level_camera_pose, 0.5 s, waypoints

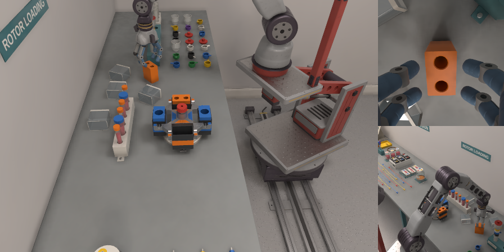R -181 681 1178, 0 100 0, 76 0 65, 49, tips 18 -32 147, 18 33 146, -18 32 147, -18 -32 147. Base. Camera 785, 0 68 73, 100 0 0
R455670545500600500576500565049t500500500i500500500m500500500r500500500 B500500500

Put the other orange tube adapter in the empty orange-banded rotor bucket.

R455676544500600500576500565043t500503500i500496500m500496500r500504500
